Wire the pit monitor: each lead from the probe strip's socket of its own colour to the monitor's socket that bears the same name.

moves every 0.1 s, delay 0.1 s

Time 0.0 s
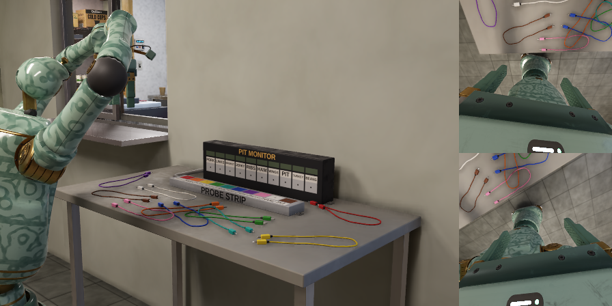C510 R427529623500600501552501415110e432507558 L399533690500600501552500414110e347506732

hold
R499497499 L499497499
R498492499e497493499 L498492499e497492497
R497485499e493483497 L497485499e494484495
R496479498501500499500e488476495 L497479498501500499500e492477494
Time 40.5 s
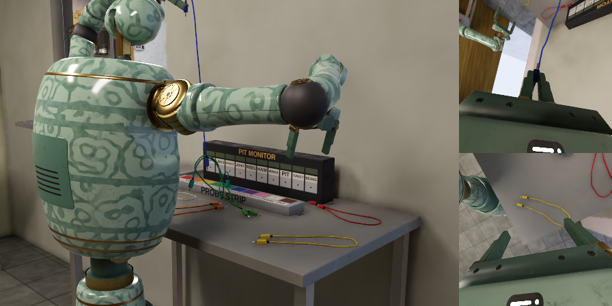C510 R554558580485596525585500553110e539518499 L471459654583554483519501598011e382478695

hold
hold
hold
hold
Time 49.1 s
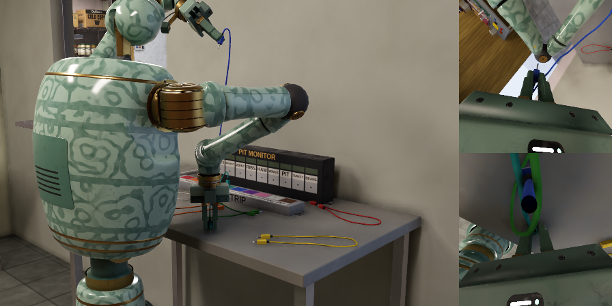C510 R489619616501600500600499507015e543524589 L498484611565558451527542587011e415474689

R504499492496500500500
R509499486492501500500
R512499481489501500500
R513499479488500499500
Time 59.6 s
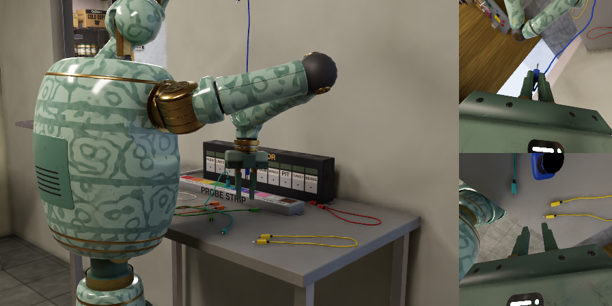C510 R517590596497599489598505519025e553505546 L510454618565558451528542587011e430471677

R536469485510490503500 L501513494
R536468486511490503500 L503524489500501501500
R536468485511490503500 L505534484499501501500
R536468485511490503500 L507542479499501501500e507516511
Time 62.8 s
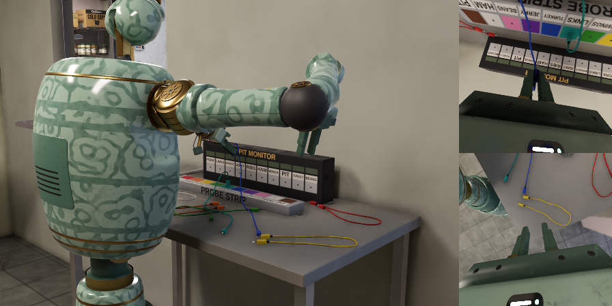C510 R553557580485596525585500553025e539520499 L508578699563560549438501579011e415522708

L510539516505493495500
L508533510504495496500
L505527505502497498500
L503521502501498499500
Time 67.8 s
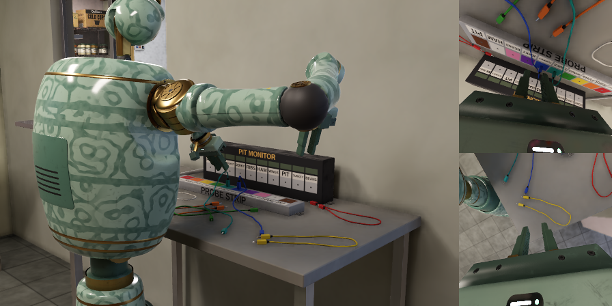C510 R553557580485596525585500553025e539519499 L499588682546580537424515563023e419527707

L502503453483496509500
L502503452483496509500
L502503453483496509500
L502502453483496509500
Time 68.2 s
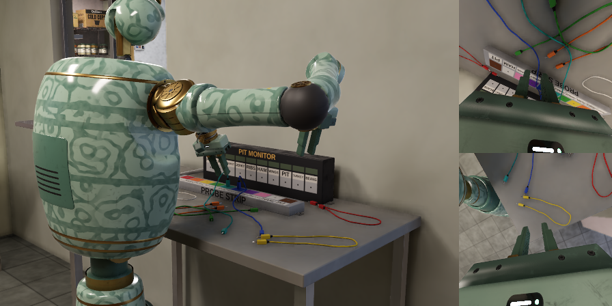C510 R553557580485596525585500553025e539519499 L499589662533593518418519553023e430525702

L501502453484496509500
L501502453484496510500
L502502453484496510500
L502503454484496510500
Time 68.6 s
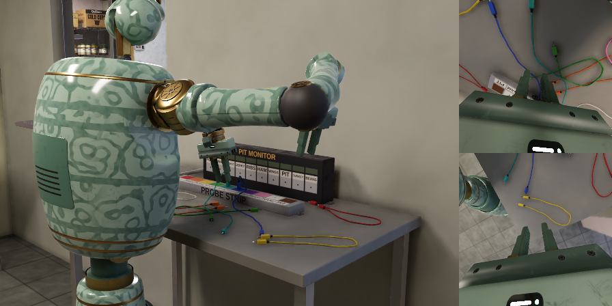C510 R553557580485596525585500553025e539519499 L500590642519598497412518543023e440526696

L501507457484496510500
L500513461485495511500
L500520466485495511500
L500525470485496511500
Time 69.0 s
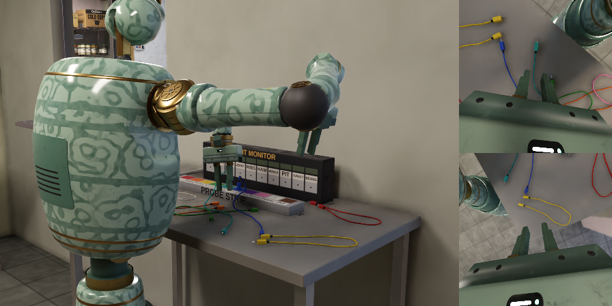C510 R553557580485596525585500553025e539519499 L500594624504597475407512534023e448532689

L499527476487497510500
L499527482489497509500
L499521488492497507500
L499514492495498504500
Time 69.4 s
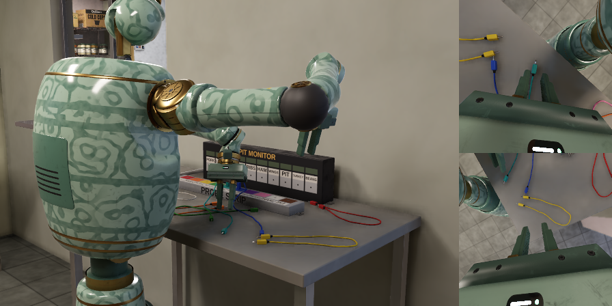C510 R553557580485596525585500553025e539519499 L500605613491590457404503527023e450546683

L499506496
L499502499499500500500
hold
hold
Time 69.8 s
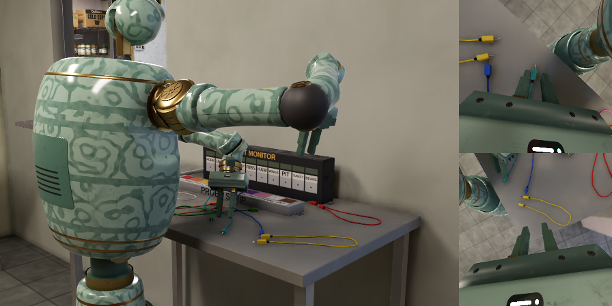C510 R553557580485596525585500553025e539519499 L500609611488587452403501525023e450550681

L500499500
hold
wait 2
L497494501
L495487502500501500500
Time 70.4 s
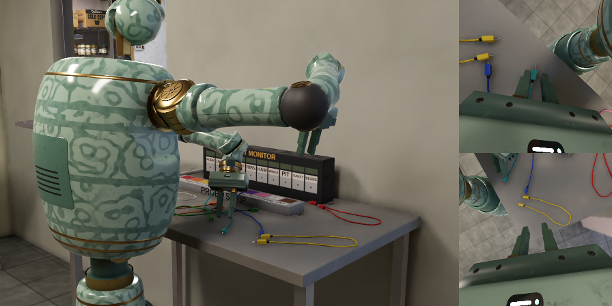C510 R553557580485596525585500553025e539520499 L500608611488587452403501525023e449549681

L492478503
L490470504500501500500
L487462505500502501500
L485458506500502501500
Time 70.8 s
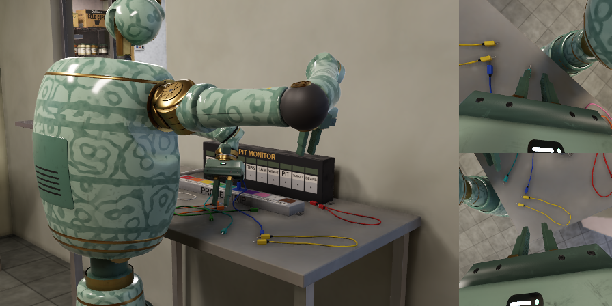C510 R553557580485596525585500553025e539519499 L496598612488587452404501527023e448544685

L486459506500502501500
L488465505
L491475503499502500500
L494484502
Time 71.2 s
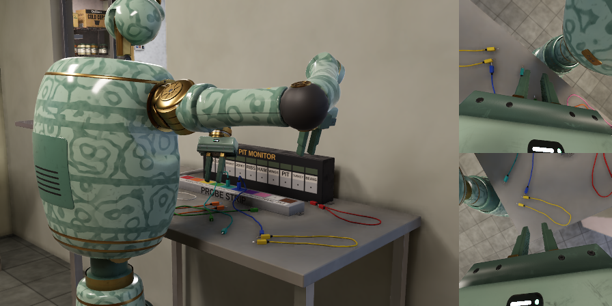C510 R553557580485596525585500553025e539519499 L490581615486587453404501529023e445532691

L497491501
hold
hold
hold
hold
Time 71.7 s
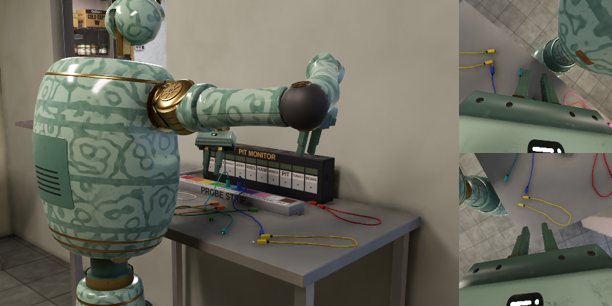C510 R553557580485596525585500553025e539520499 L490579615486587453405501530023e445531691

B500499500
B502492503
B504480507
B506470510
B507469509
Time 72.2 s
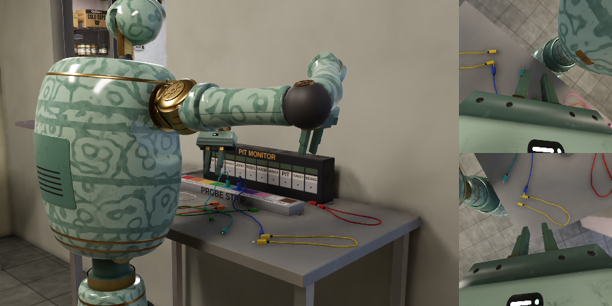C510 R555556580485596524585500553025e543519498 L492579614486587452404501529023e447531689

B505478507
L497499502500500500500
hold
L497499501
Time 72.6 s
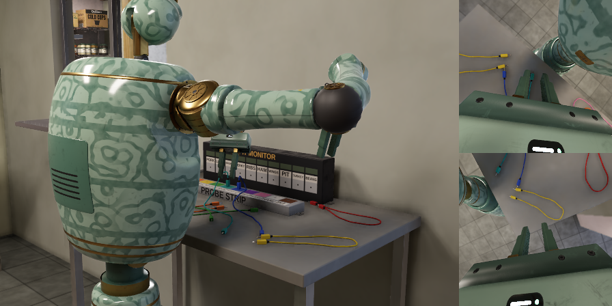C510 R565557576484596524583500555025e553520495 L501579609487587452404500527023e453531684

hold
hold
hold
hold
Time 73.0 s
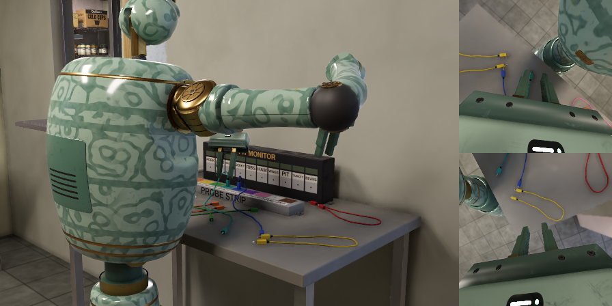C510 R564557577484596524583500555025e552519495 L500579610487587452404500527023e453531685

hold
hold
L500505500
L499512500
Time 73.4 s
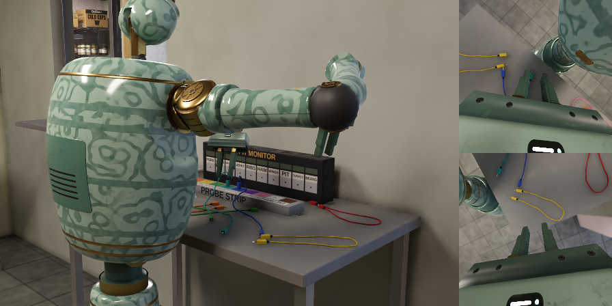C510 R564557577484596524583500555025e552519495 L500579610487587452404500527023e453531685

L499521500
L500529500
L500537500
L500542499
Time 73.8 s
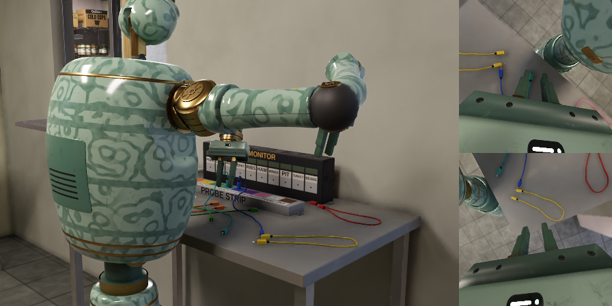C510 R564557577484596524583500555025e552519495 L500588610487587452404500527023e452537684

L500540499
L500534500
L500524500
L500515500
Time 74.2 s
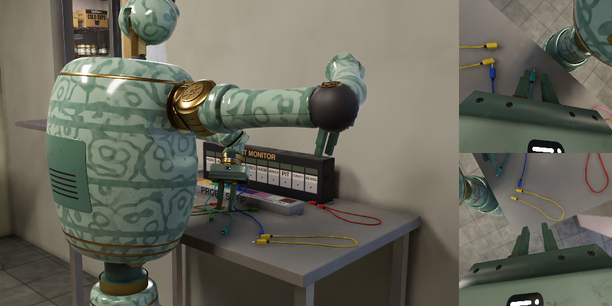C510 R564557577484596524583500555025e552519495 L500604610487587452404500527023e451548681

L499507500
hold
L500500500
hold
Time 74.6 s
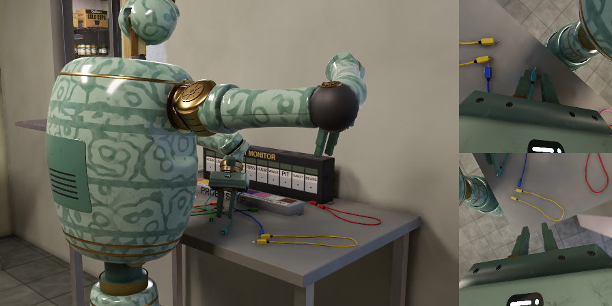C510 R564557577484596524583500555025e552519495 L500609610487587452404500527023e451551681

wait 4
L499507500
L499514500
L499518500
L499518500
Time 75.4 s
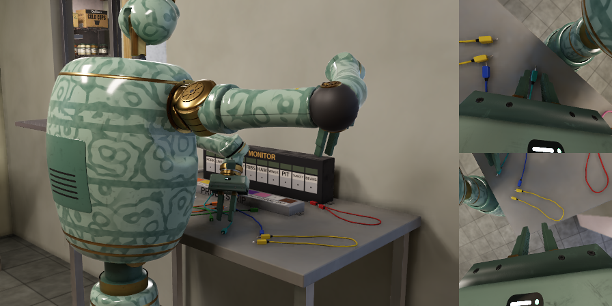C510 R564557577484596524583500555025e552519495 L500612610487587452404500527023e450553680

L499517500
L499513500501500500500
L499509500
L500504500
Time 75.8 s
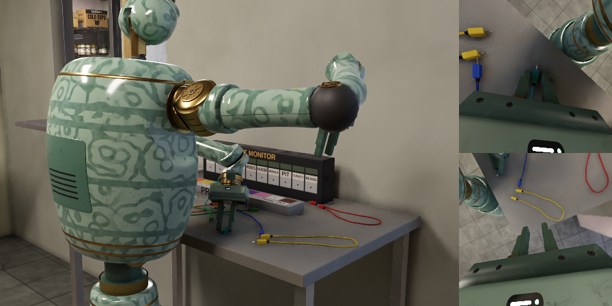C510 R564557577484596524583500555025e552519495 L500619610487587452404500527023e450557678

L500503500500500500477
hold
hold
hold
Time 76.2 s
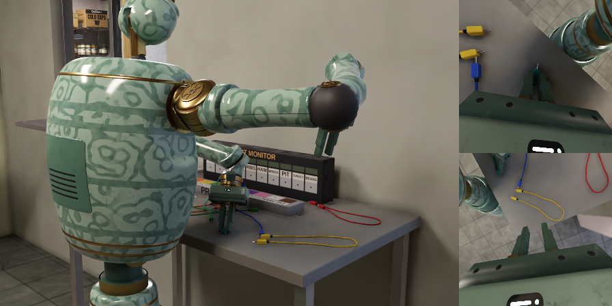C510 R564557577484596524583500555025e552519495 L500619610487587452404500527011e450557678

hold
hold
L499496500
L499487501501499500500
L499472502502497501500
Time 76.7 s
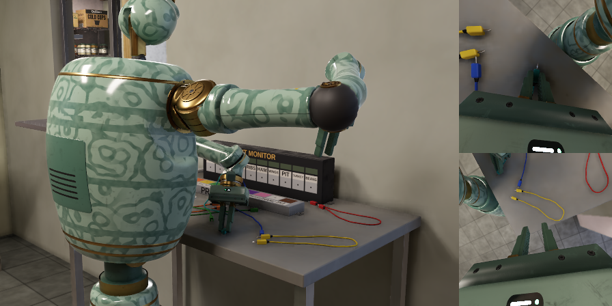C510 R564557577484596524583500555025e552520495 L500619610487587452404500527011e450557678

L497460505503494502500
L495453509504490503500
L494450512506487504500
L494449513507485505500e499449514
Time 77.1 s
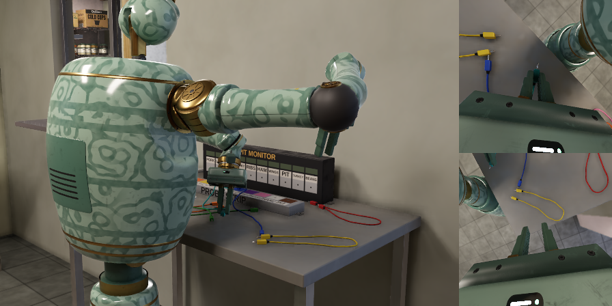C510 R564557577484596524583500555025e552520495 L499604612489589455402497518011e450546684

L493449514507483505500
L493449514507483504500
L493450516507483504500
L492455519507482504500
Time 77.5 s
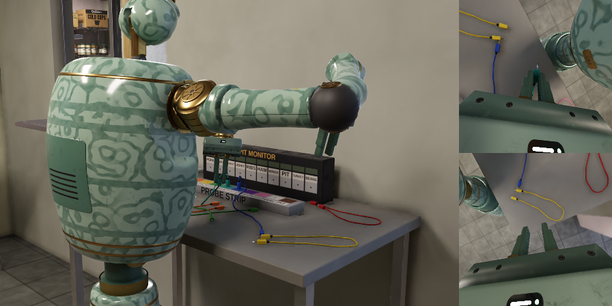C510 R564557577484596524583500555025e552520495 L496582618494593463401491493011e448524689

L490461522507482503500
L487470529506482502500
L485479536506482502500
L482488543506482502500
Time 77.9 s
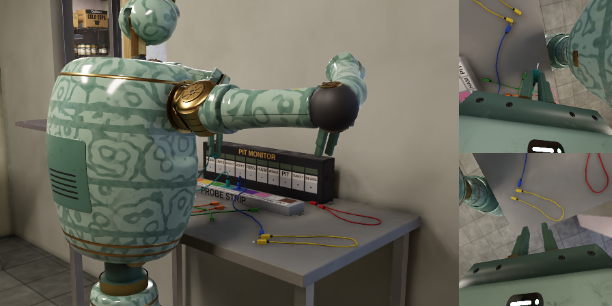C510 R564557577484596524583500555025e552520495 L492566628500596472406490466011e439507692

L481493547506482502500
L480497548506482501500
L479497549506481501500
L479498550506481501500
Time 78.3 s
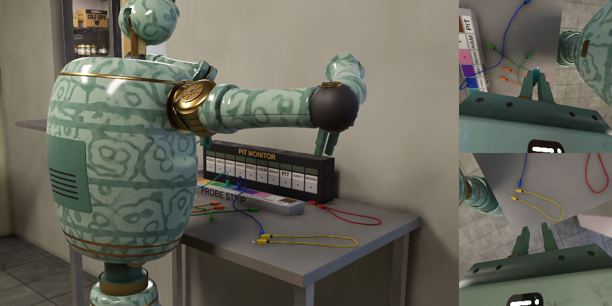C510 R564557577484596524583500555025e552520495 L484562647505598480419492442011e421502698

L480498550506481500500
L480498550505482499500
L479497550505482499500
L479497551505481499500
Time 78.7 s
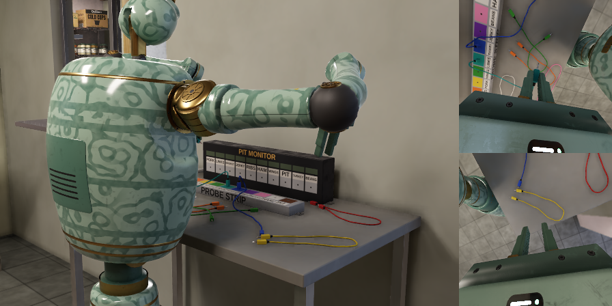C510 R564557577484596524583500555025e552520495 L476561668510599489439497421011e403502700

L480497550505481498500
L479498550504481497500e467506496
L480497551504481497500e468505495
L482498550504481497500
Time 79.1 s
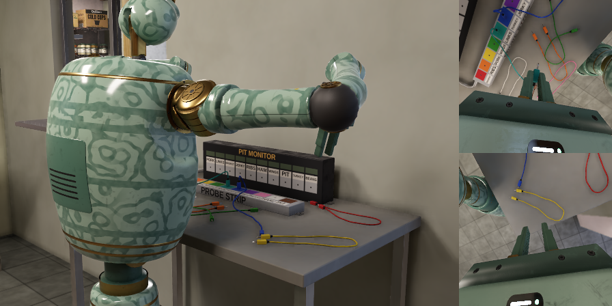C510 R564557577484596524583500555025e552520495 L466559692516599499466505406011e384505699

L486501549504481497500
L493505548504482496500
L501510547503482495500
L510514545503481494500
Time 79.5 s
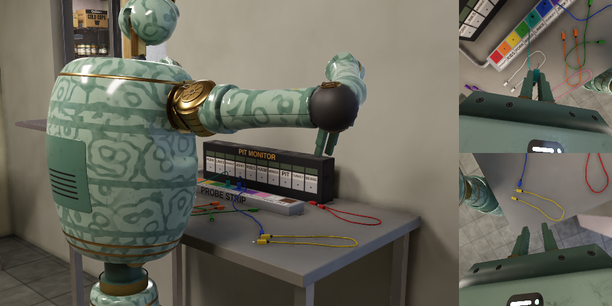C510 R564557577484596524583500555025e552520495 L462560711519598508490510401011e379508698

L517518544503481494500
L522520543503482494500
L523521543503482493500
L524522543502482492500e527507506
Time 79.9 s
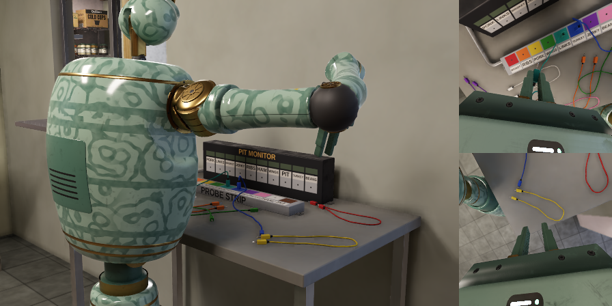C510 R564557577484596524583500555025e552520495 L468567730524596516518512402011e385511701

L524522542502483492500
L523524540502483492500
L521527536502482491500
L519533530502483491500
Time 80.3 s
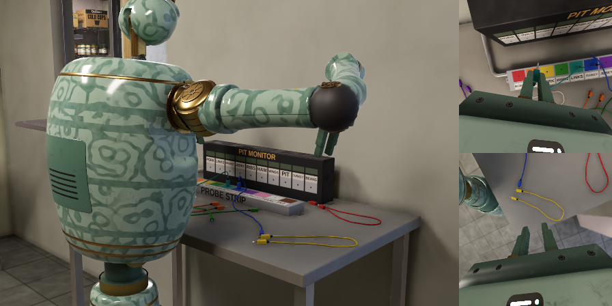C510 R564557577484596524583500555025e552520495 L478576747529592525544510411011e397515703

L516538523502484491500
L512539515501486491500
L510536510501489493500
L508531507501492495500
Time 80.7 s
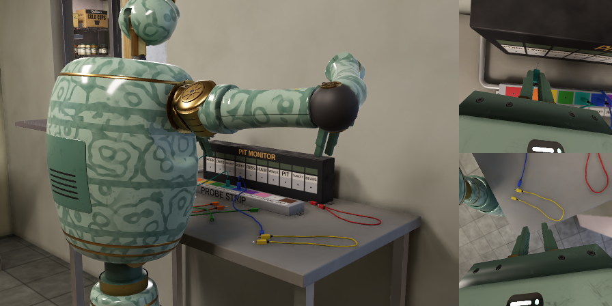C510 R564557577484596524583500555025e552520495 L485591758534588533565504424011e406524704

L507527505500495496500e514513498
L506522504
L504516503
L502509501
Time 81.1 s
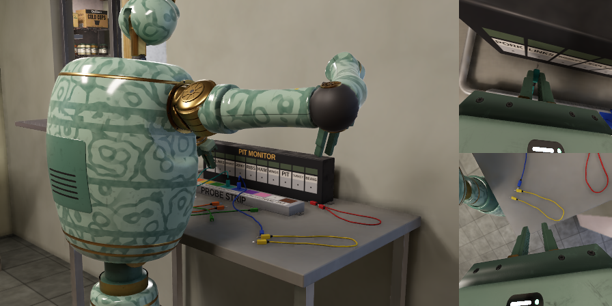C510 R564557577484596524583500555025e552520495 L488603761535586536571500430011e412530703

hold
hold
L500499499500499500500
hold
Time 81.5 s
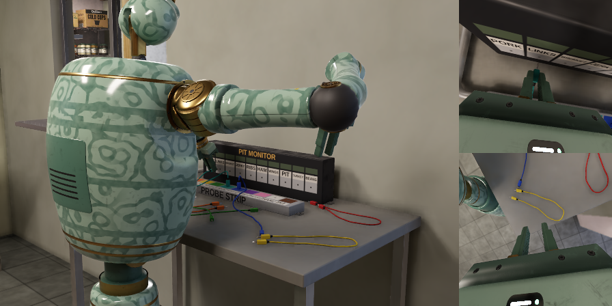C510 R564557577484596524583500555025e552520495 L488606762536586536571500430011e414532702

hold
hold
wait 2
L503500503500501500500
L505501505
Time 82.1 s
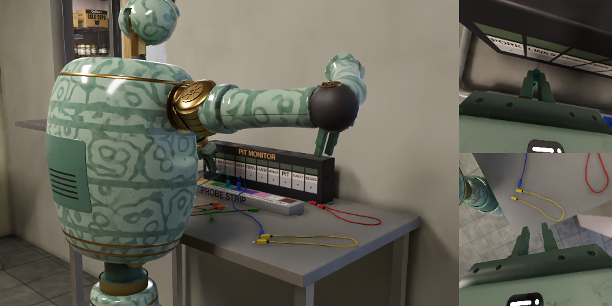C510 R564557577484596524583500555025e552520495 L489606761535586536572500430011e414532702

L505502505
L503501504
L503499504
L503499504
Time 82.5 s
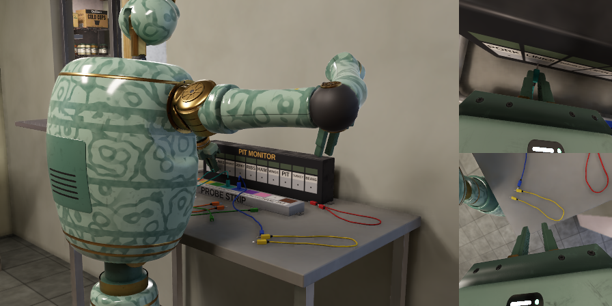C510 R564557577484596524583500555025e552520495 L491606764536586536571500430011e417534702

L503499503
L504500503
hold
hold
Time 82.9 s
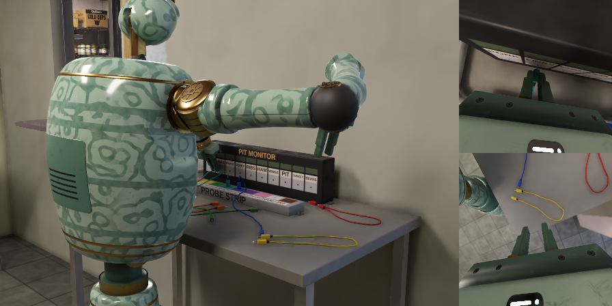C510 R564557577484596524583500555025e552520495 L492606765535586536571500430011e420535701

hold
L504499504501500499500
L507499507
L508499508
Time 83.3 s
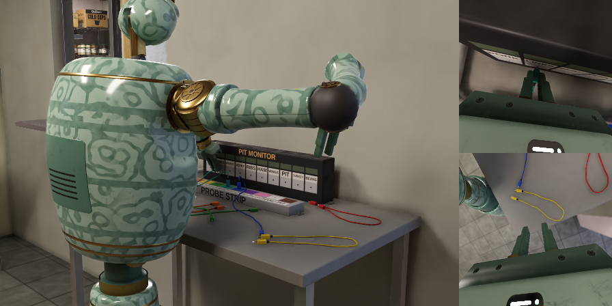C510 R564557577484596524583500555025e552520495 L492606765535586536571500430011e421536701

L508499508502500498500
hold
hold
hold
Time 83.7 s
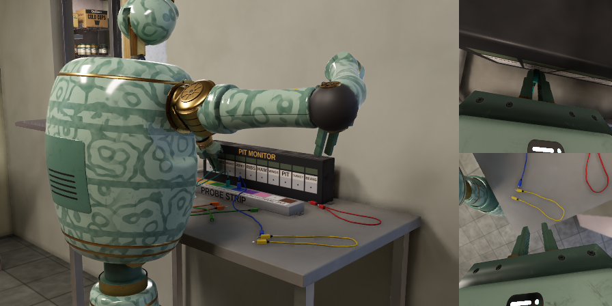C510 R563557576484596524583500555025e552520495 L493606766535587536571500430011e424537700

R495502507500500500497 L504499504
R489504513500499501500 L503499503
R481505520501498501500 L502499501
R474507525502498502500 L501499500501500498512
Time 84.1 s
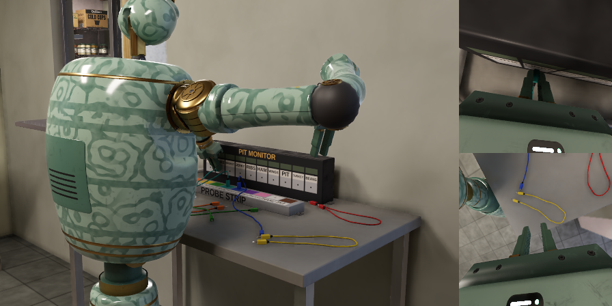C510 R560558580483596524583500556022e553519497 L493606766535586536571501430011e423537700

R468508530502498502500 L501499500
R464509534502498502500 L500498500
R461509536503498502500e513482532 L499492499
R460510536503497502500e512480536 L498484499500501500500
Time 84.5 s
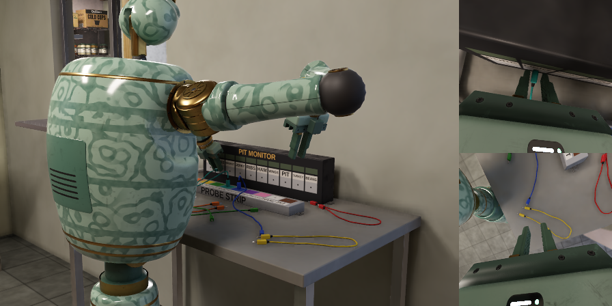C510 R544562596480594527581501559022e559511509 L493605766536585537571500430023e421535701

R461510536503497502500 L496471496500503502500
R461510536503498502500 L494462493500506503500
R461509536503498502500 L491455489500511505500e481472505
R461509536503497503500 L487456485499515507500e480473503
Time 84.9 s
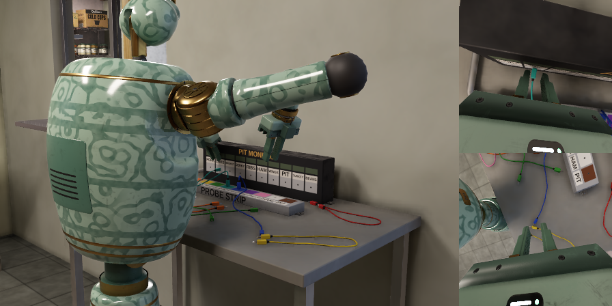C510 R530566610477593528579501562022e563505522 L491593764536586535567502425023e416529702

R461509537503497503500 L482462479498518507500e474476502
R461510537503498502500 L477471474498519507500e467483501
R461510537504498502500 L472478470498519507500e464488500
R461510537504498502500 L468482466498519507500e462490498
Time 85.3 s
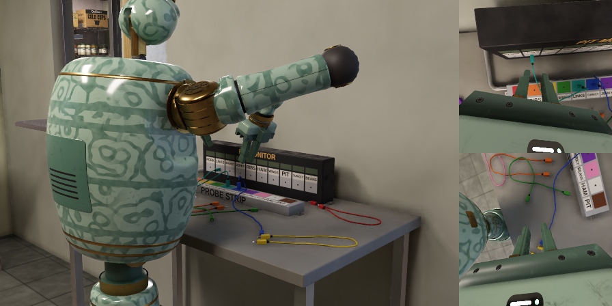C510 R513571626472591530576501565022e564501545 L483578755535590525545507411023e404519704

R461509537503498502500 L467485463498519506500e461492496
R461509537503497502500 L467486463498519505500
R461510537503497502500 L466487463498519505500
R462509536504498502500 L466486463497519505500
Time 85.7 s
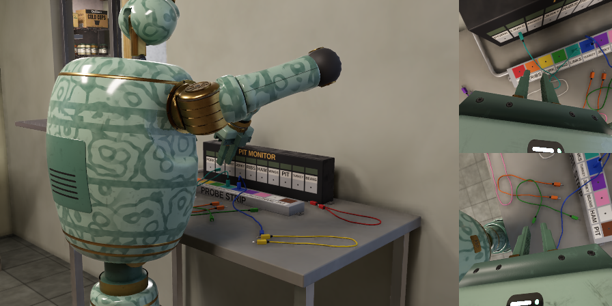C510 R497575641468589532573501568022e559502568 L469572740533593514518509402023e387516702

R466508532 L467486462497520504500
R471507528503499501500 L467486462497520503500
R478505522503498501500 L466486462497520503500
R485503515 L466486463497520503500
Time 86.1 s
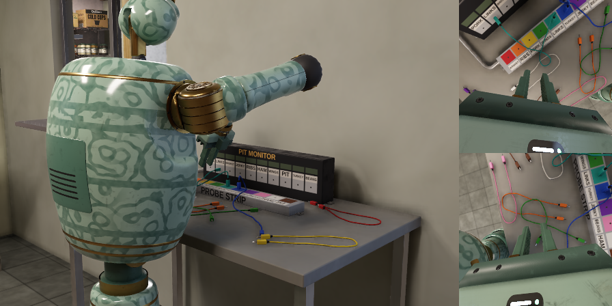C510 R483579654466587535572500570022e551506586 L455566724530595503490506401023e372517697

R492501508 L467486463497520502500
L467486463497519501500
L469487465497518501500
L473489470497516501500
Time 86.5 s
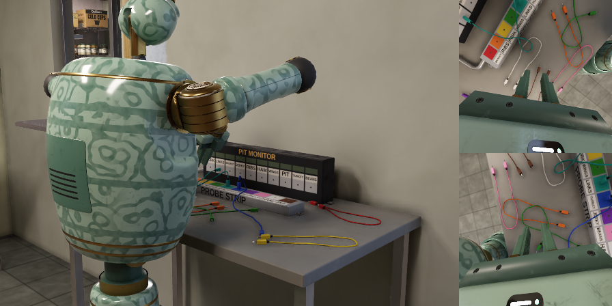C510 R480579658465587536571500570022e548507590 L440560709528596492463503407023e359519691

L481491478497512500500
L487494485498508500500
L493497492
hold
